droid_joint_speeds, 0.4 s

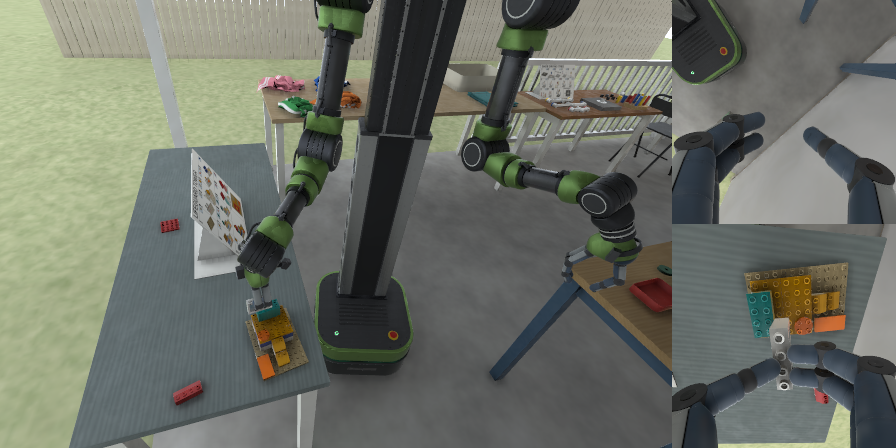R joints 19 12 71 -27 -109 -46, 451 -393 167, 5 -1 -100, 90 43 4, 6, tips 0 -12 129, 12 11 131, -12 11 131. L joints 20 -2 112 -22 -76 -146, 460 405 312, 0 0 -100, 57 82 0, 38, tips 0 28 146, 12 -27 146, -12 -27 147. Torso joints 829. Base. Camera 967 -250 879, -76 6 -65, 1 100 8

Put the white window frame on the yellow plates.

[-0.01, 0.00, 0.01, 0.00, 0.00, 0.00, 1.00, 0.000, 0.000, 0.000, 0.000, 0.000, 0.000, 0.000, 0.000, 0.000, 0.01, 0.00, -0.01, 0.01, 0.00, 0.00, 0.71, 0.000, 0.000, 0.000, 0.000, 0.000, 0.000, 0.000, 0.000, 0.000, 0.000, -0.003, 0.051, 0.062]
